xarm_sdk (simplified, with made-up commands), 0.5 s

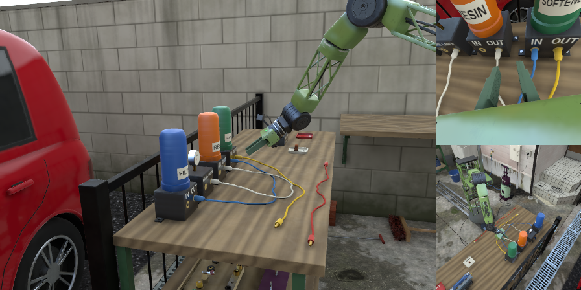R 1096 -152 100, 70 40 -59, 50 -87 1, 32. Base. Camera 448 1116 492, 51 -82 -24, -85 -52 -3
arm.set_servo_cartesian([1095.7, -152.1, 99.6, 179.3, -53.6, 30.3])
arm.set_gripper_position(263)
base.move(0.0, 0.0, 0.0)

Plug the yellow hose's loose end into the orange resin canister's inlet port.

arm.set_servo_cartesian([1019.9, -51.0, 105.9, 179.7, -54.3, 52.2])
base.move(-0.2, 0.0, 0.0)
